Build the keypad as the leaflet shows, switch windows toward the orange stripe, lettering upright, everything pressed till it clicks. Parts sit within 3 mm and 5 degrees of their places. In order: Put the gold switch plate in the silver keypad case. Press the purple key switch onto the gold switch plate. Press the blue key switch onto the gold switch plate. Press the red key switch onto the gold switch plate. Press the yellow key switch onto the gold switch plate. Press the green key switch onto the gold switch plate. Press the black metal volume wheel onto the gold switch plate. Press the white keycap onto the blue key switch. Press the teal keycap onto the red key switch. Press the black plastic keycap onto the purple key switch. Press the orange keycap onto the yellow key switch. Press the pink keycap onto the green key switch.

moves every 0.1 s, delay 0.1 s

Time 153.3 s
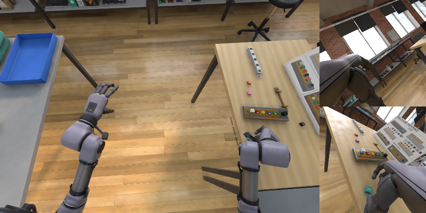C569 R609666274500600500579500561025t515518609i523573610m505543574r489540566l473537559e575648184 L447644315522577559480563425096t515512623i526395624m505394625r484394622l460398603e418646192

R501504500t500504500i500497500m500500501r500500501l500501500
R501507499t500504500i500495500r500500501
R501510499t500503500i500495500m500500501r500500501l500500501
R500511500i500495500
R500509500t500502500i500495500
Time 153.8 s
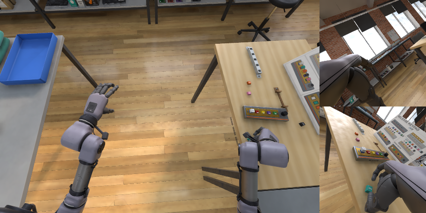C569 R610668274500600500579500561017t516524608i523568610m505543575r489540567l473538560e574648183 L447644315522577559480563425096t515512623i526395624m505394625r484394622l460398603e418646192

R500505500t500502500i500495500
Rt500503500i500495500
R500501500t500503500i500495500
Rt500503500i500495500
Rt500504500i500495500
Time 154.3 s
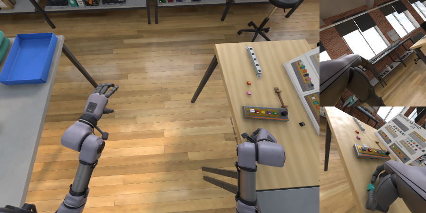C569 R610670274500600500579500561009t516528609i522560610m505543575r489540567l473537560e573648182 L447644315522577559480563425096t515512623i526395624m505394625r484394622l460398603e418646192

Rt500504500i500495500
Rt500502500i500497500
Rt500502498i500497498m500500499r500500499l500500499
Rt501505497i500495496m500500497r500500497l500500497
Rt501508496i500493495
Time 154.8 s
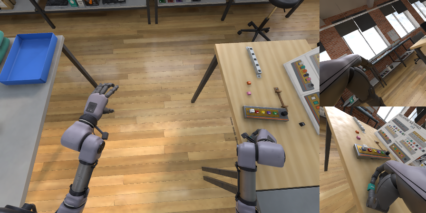C569 R610670274500600500579500561005t516529608i522556610m505543574r489540566l473537559e573648182 L447644315522577559480563425096t515512623i526395624m505394625r484394622l460398603e418646192

Rm500500497r500500497
Rt501510497i499491496m500500497r500500497l500500498
R500498500m500500497r500500497l500500498
R500496500i499491495m500500497r500500497l500500498
R500493500m500500497r500500497l500500498
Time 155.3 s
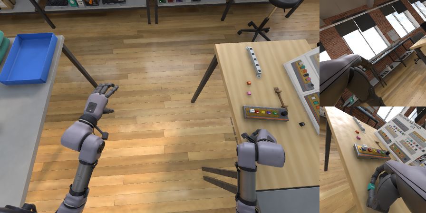C569 R610670274500600500579500561005t516530609i522556610m505543569r489540561l473537556e574648182 L447644315522577559480563425096t515512623i526395624m505394625r484394622l460398603e418646192

R500489500
R502482499500504500500m500500497r500501497l500501498
R504477498500508500500
R507480497500512500500
R508487496500515500500m500501498r500501499l500501498
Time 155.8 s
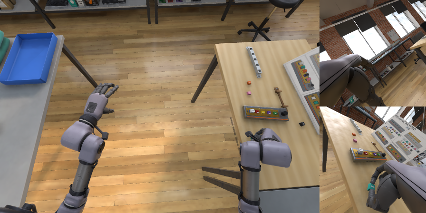C569 R611662273500600501583500556005t516530609i522556610m505543565r488541557l473538553e576647186 L447644315522577559480563425096t515512623i526395624m505394625r484394622l460398603e418646192

R510494496500516500500
R511498498499516500500
R513500501499516500500m500501499r500501499l500501499
R512500506500516500500
R511500514500516500500
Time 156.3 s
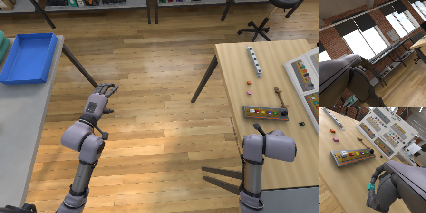C569 R616660272500600500595500530006t516530609i522556610m505545563r488542556l472540551e577648194 L447644315522577559480563425096t515512623i526395624m505394625r484394622l460398603e418646192

R508500522500516500500
R505500533500516500500
R503500542499515499500
R500499551499515499500
R497499555500515500500
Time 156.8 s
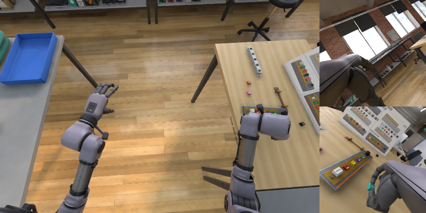C569 R620660288500600500600500503006t516530609i522556610m505545563r488543556l472540551e569646221 L447644315522577559480563425096t515512623i526395624m505394625r484394622l460398603e418646192

R496499557500516500500
R496501556500516499500
R496508551501515499500
R495515544501515499500
R496518533500513500500
